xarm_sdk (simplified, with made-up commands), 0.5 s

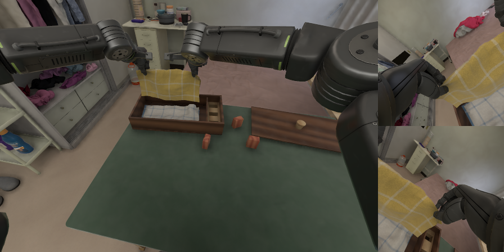R 671 38 206, 26 0 -96, 96 1 26, 0, tips 14 29 104, 19 46 105, 5 37 105, -9 35 48, -18 34 44. L 669 220 206, 26 0 -97, -97 -1 -26, 0, tips 13 -28 104, 19 -40 104, 6 -39 105, -8 -36 48, -18 -34 44. Base. Camera 134 8 480, 69 6 -72, 9 -100 0
right.set_servo_cartesian([671.0, 38.4, 205.8, 164.8, 0.0, 90.4])
right.set_gripper_position(0)
right.move_thumb(13.6, 29.4, 103.9)
right.move_index(18.8, 46.4, 104.6)
right.move_middle(4.5, 37.3, 105.2)
right.move_ring(-8.9, 35.3, 48.2)
right.move_little(-18.1, 34.5, 43.9)
left.set_servo_cartesian([669.3, 220.0, 206.1, -164.8, 0.0, -89.3])
left.set_gripper_position(0)
left.move_thumb(12.6, -27.5, 103.9)
left.move_index(19.2, -39.6, 104.4)
left.move_middle(5.7, -39.2, 104.9)
left.move_ring(-8.1, -35.6, 47.8)
left.move_little(-18.1, -34.2, 43.8)
base.move(0.0, 0.0, 0.0)

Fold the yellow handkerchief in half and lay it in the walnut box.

right.set_servo_cartesian([673.1, 39.0, 203.9, 164.9, 0.0, 90.4])
right.move_thumb(12.8, 32.3, 102.7)
right.move_index(18.8, 46.3, 104.6)
right.move_middle(5.0, 34.6, 103.6)
right.move_ring(-9.1, 35.5, 48.0)
right.move_little(-17.7, 34.5, 43.8)
left.set_servo_cartesian([671.4, 220.4, 204.0, -165.0, 0.0, -89.4])
left.move_thumb(12.8, -33.7, 102.3)
left.move_index(18.7, -36.5, 103.5)
left.move_middle(4.9, -35.3, 102.8)
left.move_ring(-8.2, -35.0, 48.1)
left.move_little(-17.7, -33.7, 44.3)
base.move(-0.4, 0.0, 0.0)
